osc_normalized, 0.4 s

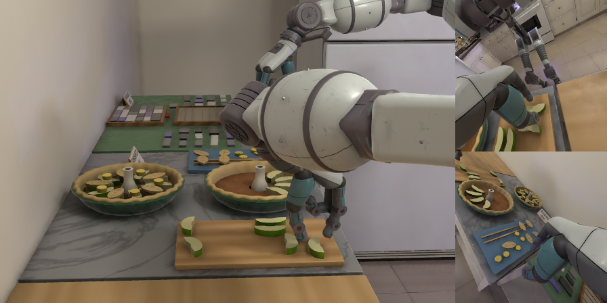R 595 -529 144, 0 0 -100, 87 49 0, 27, tips 21 25 153, 22 91 155, 9 55 93. L 609 123 56, 0 0 -100, 95 30 -1, 16, tips 21 -32 154, 23 -84 155, 9 -54 92. Camera 825 1078 513, -6 -95 -30, -100 6 0

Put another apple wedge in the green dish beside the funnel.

[0.000, -0.001, 0.000, 0.000, 0.000, 0.000, 0.55, 0.000, 0.000, 0.000, 0.000, 0.000, 0.000, 0.000, 0.000, 0.000, -0.020, 0.021, -0.115, 0.015, -0.001, -0.001, 0.73, 0.000, 0.000, 0.000, 0.000, 0.000, 0.000, 0.000, 0.000, 0.000]
